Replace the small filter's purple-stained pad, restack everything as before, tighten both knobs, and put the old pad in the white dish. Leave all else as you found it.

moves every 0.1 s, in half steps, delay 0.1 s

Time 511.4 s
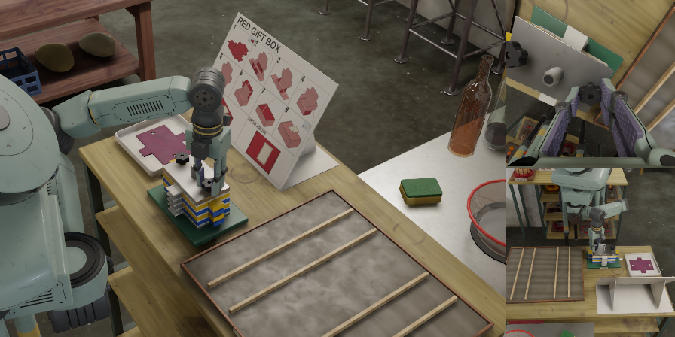C540 R483743529500600500587500450031e398713528

R500500500500610500500e499494497
R500500500500612500500e500500500
R500500500500610500500e500500500
R500500500500610500500e499494497
R500500500500610500500e502502501
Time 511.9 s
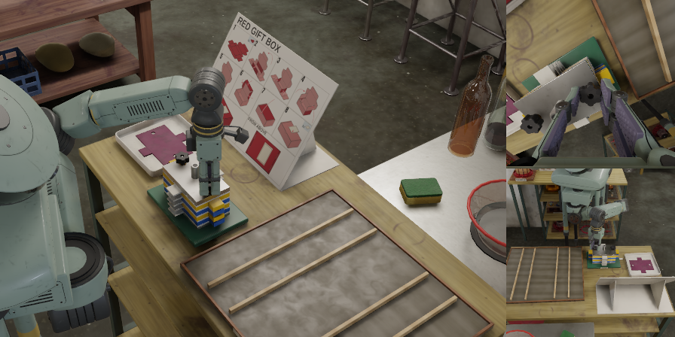C540 R483743529500600500501500400031e398713528

R500500500500610500500e500502500
R500500500500612500500e501506503
R500500500500610500500e501504503
R500500500500610500500e497494496
R500500500500612500500e498500499
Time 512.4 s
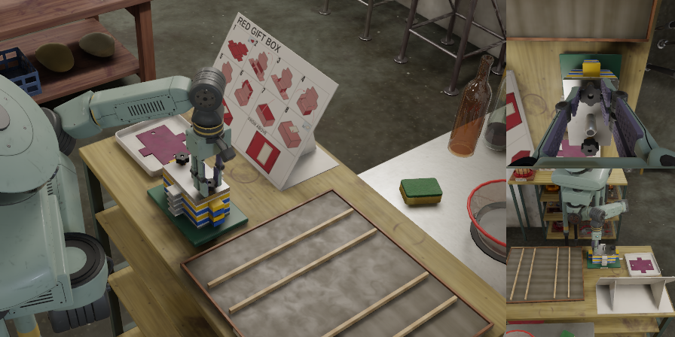C540 R483744529500600500414500449031e399714528

R498500499500612500500e499504502
R498500499500610500500e496496498
R498500499500612500500e498498499
R498500499500610500500e499504502
R498500499500612500500e497504501
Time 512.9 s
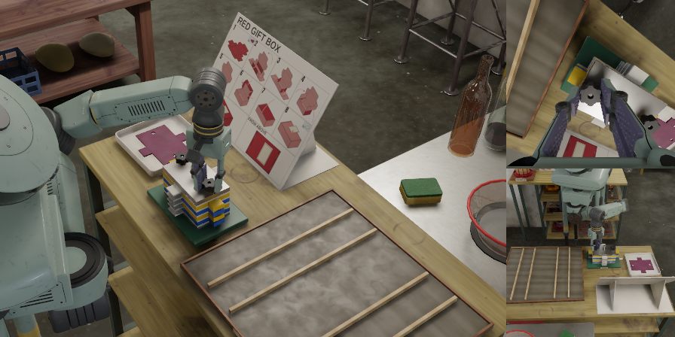C540 R483744529500600500412500548031e399713528

R498500499498610499500e501508503
R498502499498590499500
R498502499500564500510
R498500499498534499500
R500500500
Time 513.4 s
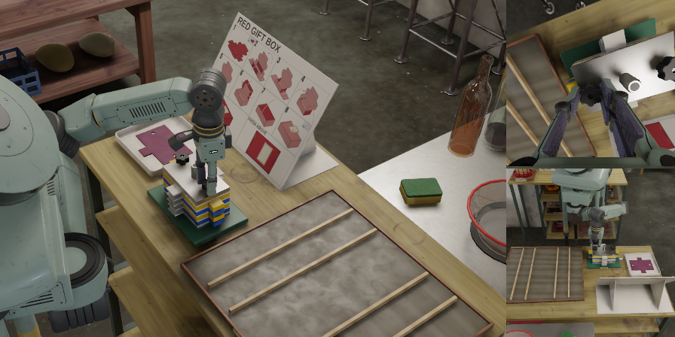C540 R483744529499600501474499597034e400717530

hold
hold
hold
R500500500500468500500e492478489
R500500500500434500500
R498500499502410501500
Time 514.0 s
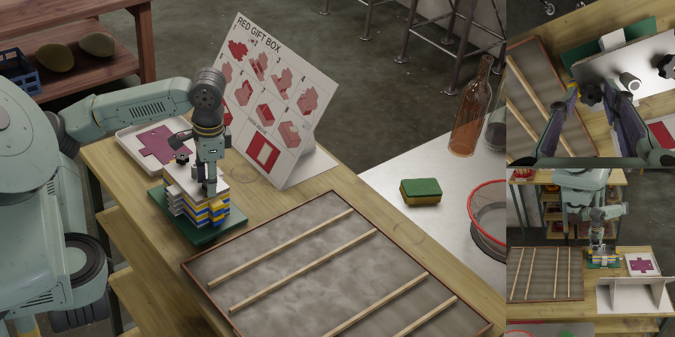C540 R483744529500600500467500594041e399716529

R500500500500396500500e490472484
R500500500500388500500e496490494
R500500500500390500500e498498499
R500500500500392500500e500500500
R500500500500390500500e499502502
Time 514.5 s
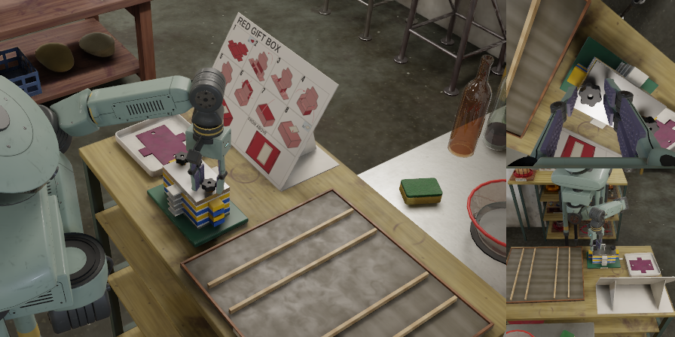C540 R483744529500600500404500527041e397710526

R500500500500390500500e500500500
R500500500500390500500e500502500
R500500500500390500500e499504502
R500498500500390500500e500498500
R500500500500390500500e500500500
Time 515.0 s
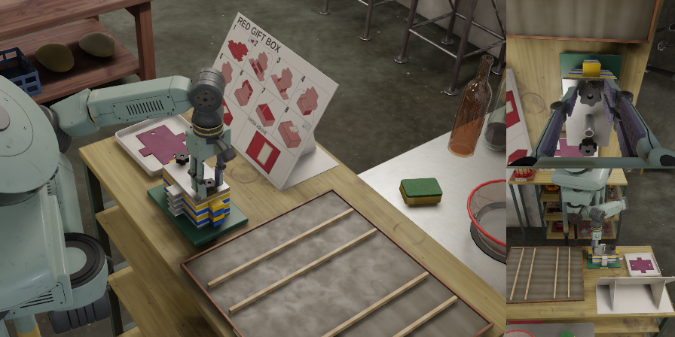C540 R483744529500600500428500430041e397711526

R500500500500392500500e498500499
R500500500500390500500e498498499
R500500500500390500500e500500500
R500500500500390500500e500500500
R500500500500390500500e500500500
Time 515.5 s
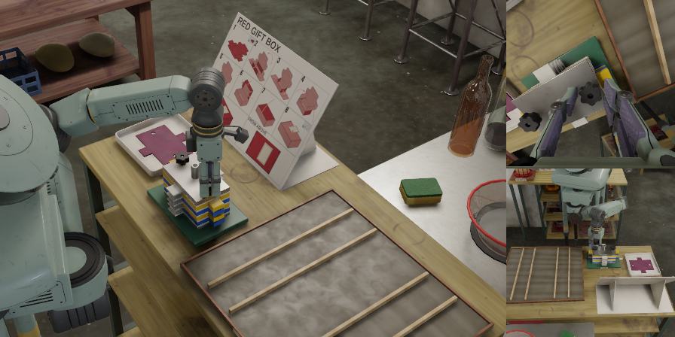C540 R483744529500600500524500403041e397710526

R500498500500388500500e501504503
R500500500500392500500e500500500
R500500500500414500500e501498498
R500500500500442500484e505504503
R500500500500468500500
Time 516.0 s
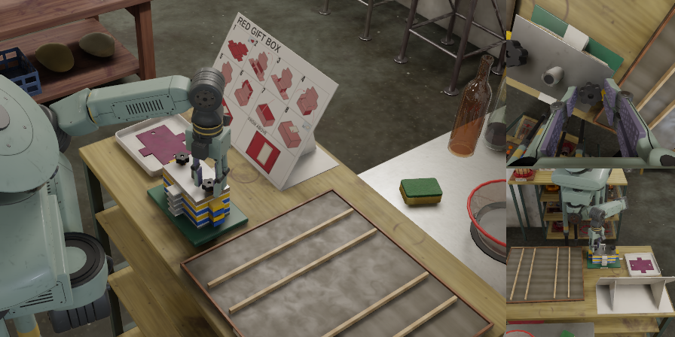C540 R483744529500600500593500464041e397710526

R500500500500486500500
R500500500500494500500
hold
hold
R500500500500534500493
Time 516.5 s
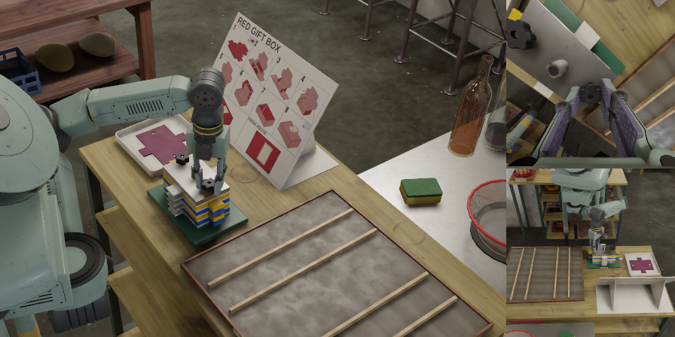C540 R483744529500600500598500480031e397710526

R500500500500568500504e506518510
R500500500500592500500e505512507
R500500500500604500500e501504503
R500500500500610500500e503506504
R500500500500612500500e501504503
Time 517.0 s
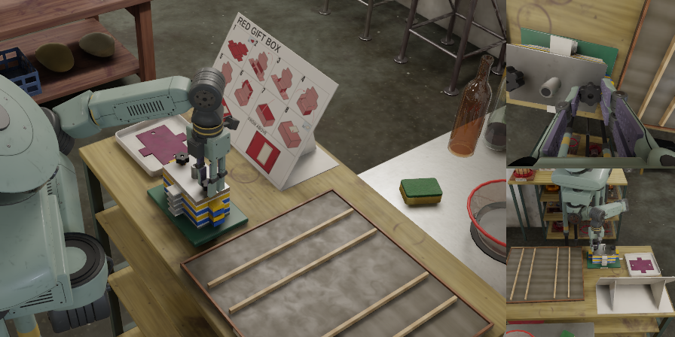C540 R483744529500600500567500425031e398713528

R500500500500612500500e497494496
R500500500500610500500e500500500
R500500500500612500500e502502501
R500500500500612500500e497494496
R500500500500610500500e500500500
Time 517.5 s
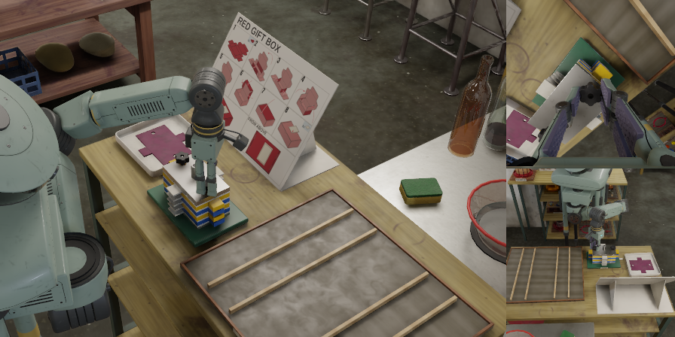C540 R483744529500600500469500405031e398713528

R500500500500612500500e501504503
R500500500500612500500e499502502
R500500500500612500500e500500500
R498500499500610500500e498500499
R498500499500610500500e498500499
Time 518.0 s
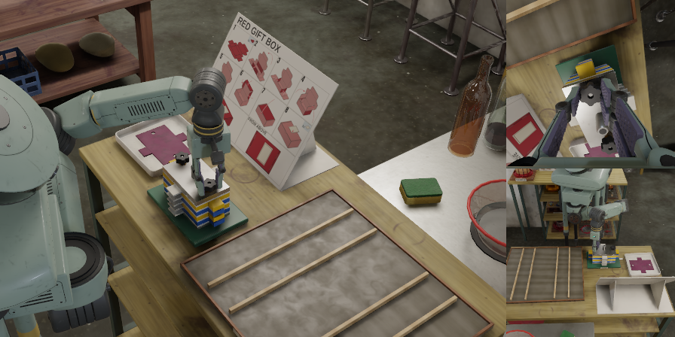C540 R483744529500600500402500480031e399713528

R498500499500610500500e498500499
R498500499500612500500e498500499
R498500499498612499500e498498499
R498500499498608499500e501506503
R498500499500586500500
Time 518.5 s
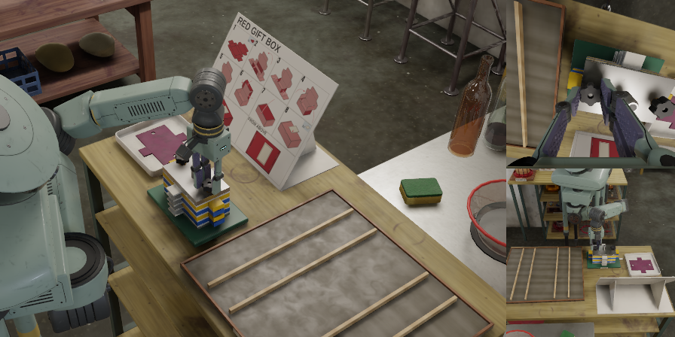C540 R483744529500600500433500574031e398713528

R498500499500562500510
R498500499500534500500
hold
hold
hold
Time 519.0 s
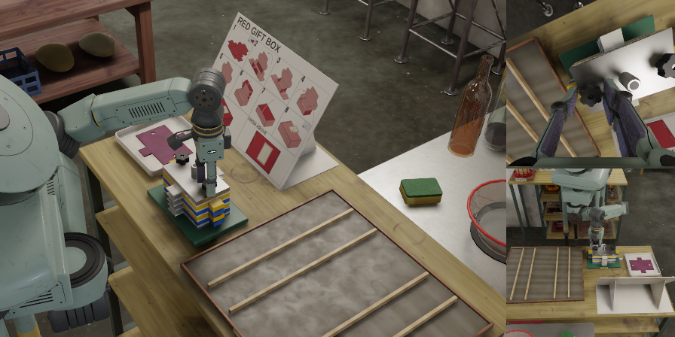C540 R483744529500600500475500597041e400717530

hold
R500500500500468500500e494480490
R500500500500434500500
R500500500500410500500
R500500500498396499500e490472484
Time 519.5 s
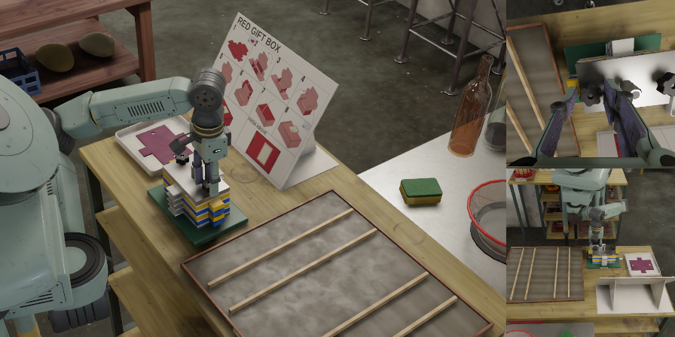C540 R483744529500600500446499584041e398714528

R500500500498390499500e495490493
R500500500500390500500e501504503
R502500501500388500500e502502501
R500500500500390500500e500500500
R500500500500390500500e501504503
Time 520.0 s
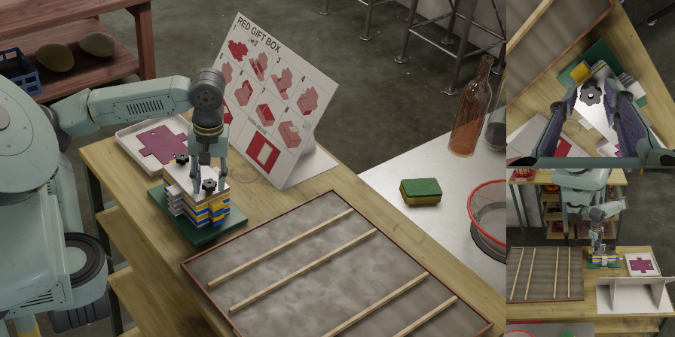C540 R483744529500600500400500496041e397710526

R500500500500388500500e500500500
R500500500500390500500e498500499
R500500500500390500500e501504503
R500500500500388500500e500500500
R500500500500390500500e501498498
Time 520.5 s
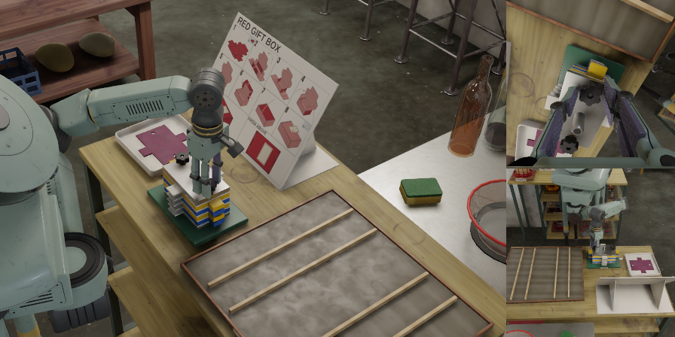C540 R483744529500600500453500412041e397711526

R500500500500390500500e499496497
R500500500500392500500e500498500
R500500500500388500500e501504503
R500500500500388500500e502502501
R500500500500390500500e500500500
